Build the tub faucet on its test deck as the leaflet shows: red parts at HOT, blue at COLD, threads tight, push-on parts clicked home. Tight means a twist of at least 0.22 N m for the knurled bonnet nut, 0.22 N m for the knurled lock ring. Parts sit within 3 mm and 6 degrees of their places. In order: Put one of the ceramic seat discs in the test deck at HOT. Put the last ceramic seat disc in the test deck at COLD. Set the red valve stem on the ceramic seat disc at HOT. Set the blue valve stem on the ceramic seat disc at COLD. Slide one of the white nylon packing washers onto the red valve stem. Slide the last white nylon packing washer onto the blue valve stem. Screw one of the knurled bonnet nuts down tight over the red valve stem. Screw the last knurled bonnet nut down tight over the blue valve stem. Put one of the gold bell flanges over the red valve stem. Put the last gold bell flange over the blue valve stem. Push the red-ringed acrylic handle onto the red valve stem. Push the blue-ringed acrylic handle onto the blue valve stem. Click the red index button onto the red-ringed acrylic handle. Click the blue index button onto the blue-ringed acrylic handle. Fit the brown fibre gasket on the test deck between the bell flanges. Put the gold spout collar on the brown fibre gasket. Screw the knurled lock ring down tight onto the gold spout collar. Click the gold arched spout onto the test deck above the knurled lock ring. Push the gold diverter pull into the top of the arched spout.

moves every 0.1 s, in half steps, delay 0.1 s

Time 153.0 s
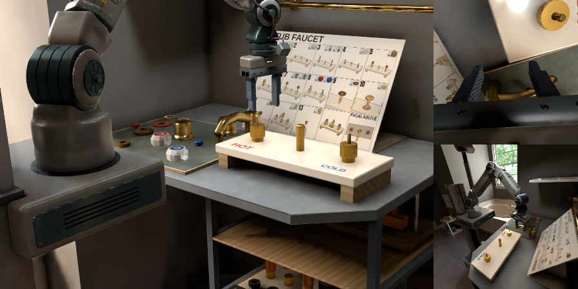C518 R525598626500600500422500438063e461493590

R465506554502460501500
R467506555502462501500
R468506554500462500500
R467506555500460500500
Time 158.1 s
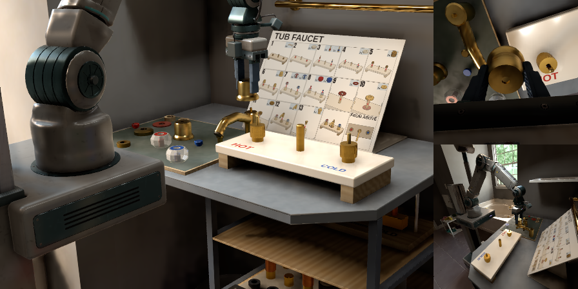C518 R518586618500600501561500421046e463478570

R519500439500474500500
R513510460500482500500
R506512482
hold
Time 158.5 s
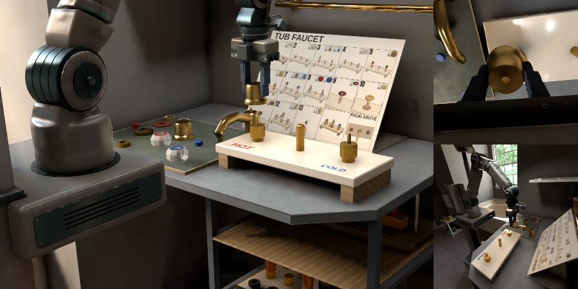C518 R522587609500600501572500430046e465476565

hold
hold
R500506480
R499514462
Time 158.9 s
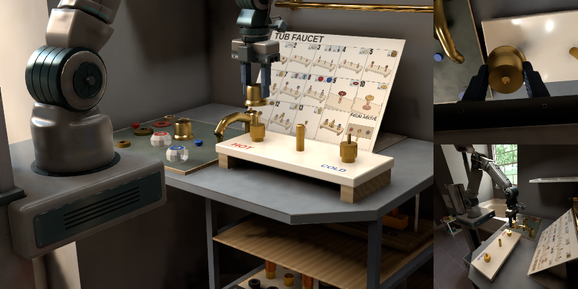C518 R521588608500600501572500430046e465476565

R500526457
R501536470
R500548487
R501552496
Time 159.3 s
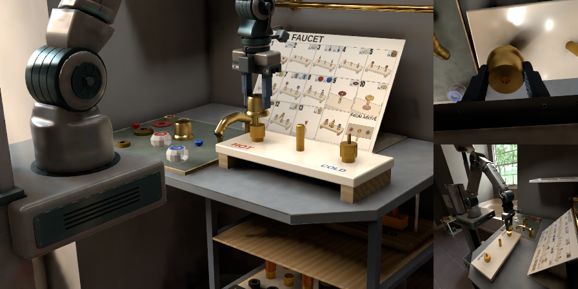C518 R521595602500600501572500430046e468477564

R501548498
R500540500
R499530502
R498522499
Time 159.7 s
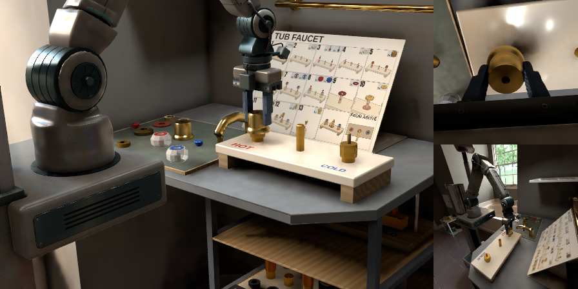C518 R522604602500600501572500430046e471481568

R500510500
hold
hold
hold
R500508500
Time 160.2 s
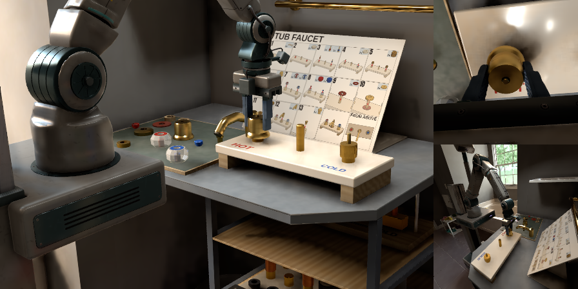C518 R521605602500600501572500430046e472481568

R500518500
R498518499
R501510498
R501502498501500498500
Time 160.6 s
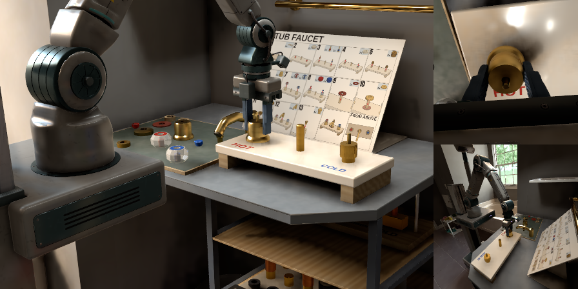C518 R521608602500600501572500430046e473483569

R500502500501500498514
hold
R500500500
hold
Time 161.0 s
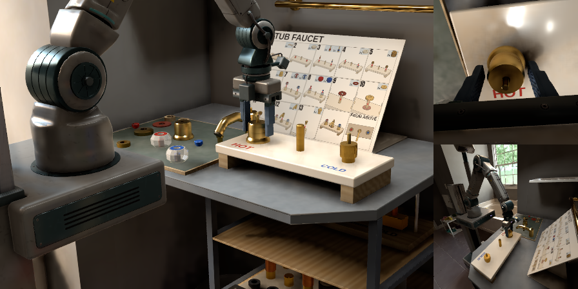C518 R522608602501600501572500430060e473483569

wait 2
R500474500
R496448502
R484430518500498500500
R465436539499496502503
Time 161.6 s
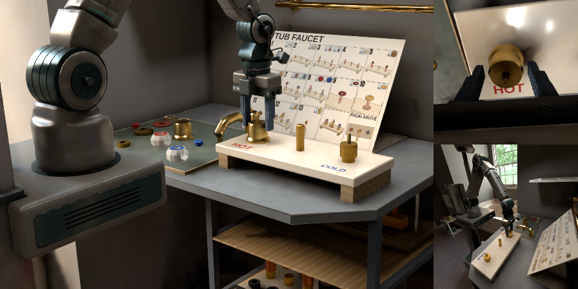C518 R521601602501600501572500430060e469479566

R448462561499492502500
R435492574498490499500
R430512580500490500500
R430520580500490500500
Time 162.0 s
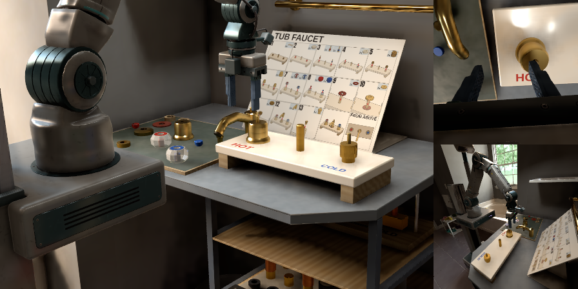C518 R510595615501600501575500434063e462478570

R431524578499490502500
R429524579499490502500e471522551
R430524580500490500500
R431524578500492500500
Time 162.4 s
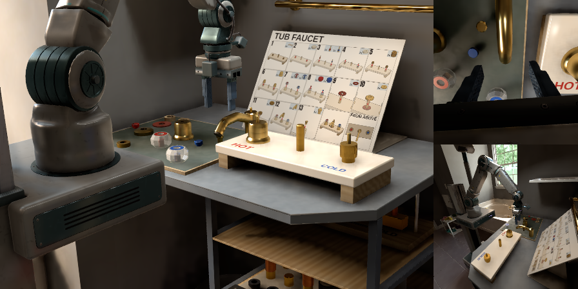C518 R496600631500600500580500440063e456482580

R431524578500492500500
R431524578502490501500
R431522576502490501500
R440522567500492500500
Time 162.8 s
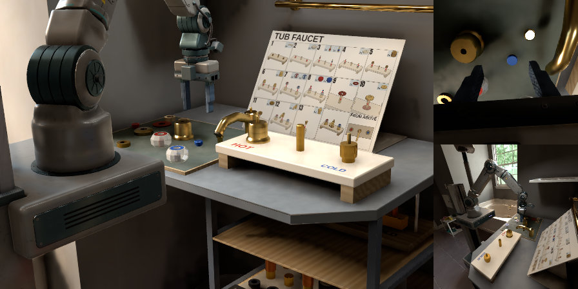C518 R482605647500600500584500445063e451489589

R456524550500494500500
R474526530
R490516513
R498506503
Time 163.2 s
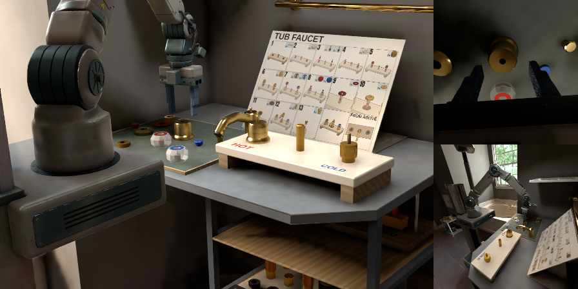C518 R474610656500600499585500448063e449494595

hold
hold
hold
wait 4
R503516500
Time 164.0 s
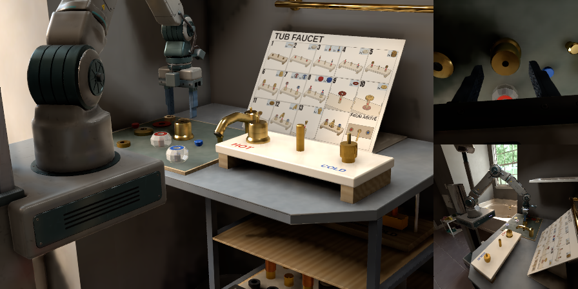C518 R474610656500600500585500448063e449494595

R503534500500498500500
R500542500
R499538502
R500532500
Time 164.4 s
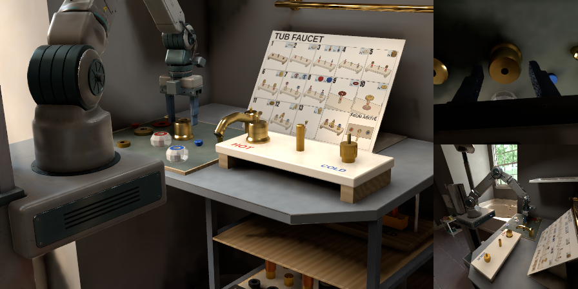C518 R474617656500600500586500449063e450498598

R502526501
R501514498
hold
hold
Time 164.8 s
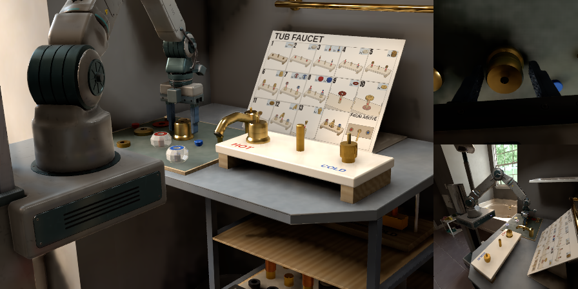C518 R474621656500600500586500449063e451499599

hold
R499500502500500500460
R500500500500500500460
R500500500500500500460
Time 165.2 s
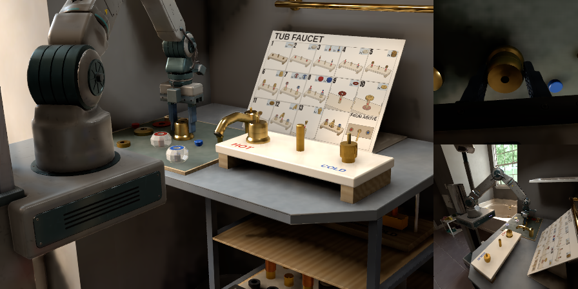C518 R474621657500600500586500449046e450500599

R500500500500500500490
R500500500500500500490
R500500500500500500490
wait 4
R508476493
R518452484500502500500
R539438459500504500500
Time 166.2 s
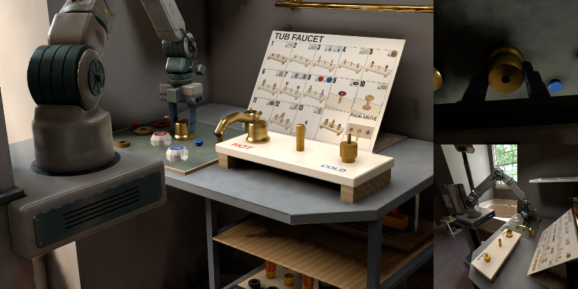C518 R475618656500600500586500449046e451496597

R557440440500504500500
R568442432500504500500
R570442430500506500500
R570444430500506500500
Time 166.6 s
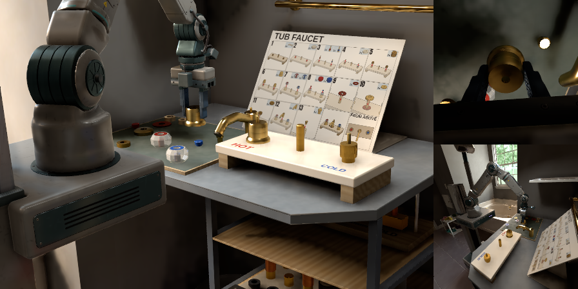C518 R486606644500600500584500446046e455486586

R570444430500506500500
R571444428
R569446427500504500500
R572450427500506500500
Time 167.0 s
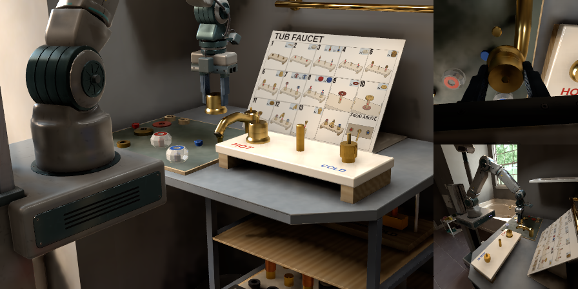C518 R501594629500600501582500443046e459479574

R573454425498506499500
R576462425498506499500
R576468422500506500500
R579474422500506500500
